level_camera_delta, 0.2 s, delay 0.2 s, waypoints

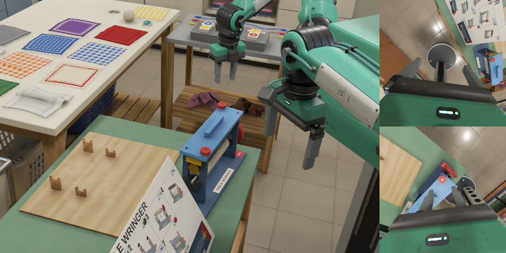R 147 673 1318, 0 100 2, 89 -1 46, 46. L 217 507 708, 0 100 0, -48 0 88, 110. Base. Camera 999, 2 55 83, 100 -4 0

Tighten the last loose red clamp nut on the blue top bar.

R499496500499499501500 L500500500500500500500 B500500500
